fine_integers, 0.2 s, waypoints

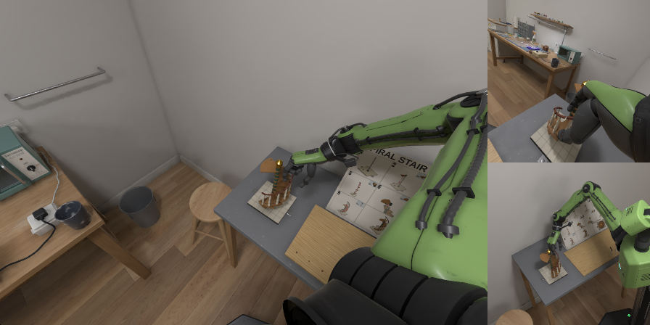R 412 -393 179, -8 31 -95, 73 66 16, 26, tips 15 18 124, 15 75 126, 7 43 74, -10 41 66. Base. Head -29 46. Camera 121 -39 710, 61 -33 -72, -48 -88 0
41178,-39310,17895,-11491,-26816,-3874,2625,1513,1820,12434,1539,7543,12560,659,4347,7385,-981,4059,6595,0,0,0,-4987,8007

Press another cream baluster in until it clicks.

40763,-39217,17816,-10663,-27435,-4037,2626,1524,1812,12435,1543,7550,12559,658,4338,7385,-979,4059,6606,-1,0,8,-4905,8018
